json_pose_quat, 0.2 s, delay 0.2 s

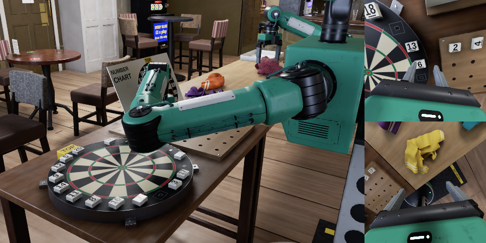R 393 -479 253, -1 0 -100, -48 -88 0, 110. L 576 168 77, -1 0 -100, -37 -93 0, 46. Base. Camera -64 1085 545, 47 -80 -37, -86 -52 2
{"right": {"position": [0.393, -0.479, 0.253], "rotation": [0.000, -0.969, 0.247, 0.003], "gripper": 0.110}, "left": {"position": [0.576, 0.168, 0.077], "rotation": [0.001, -0.983, 0.186, 0.003], "gripper": 0.046}, "base": [0.000, 0.000, 0.000]}

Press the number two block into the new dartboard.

{"right": {"position": [0.393, -0.480, 0.253]}, "left": {"position": [0.591, 0.078, 0.066], "rotation": [0.002, -0.999, 0.048, 0.000]}}
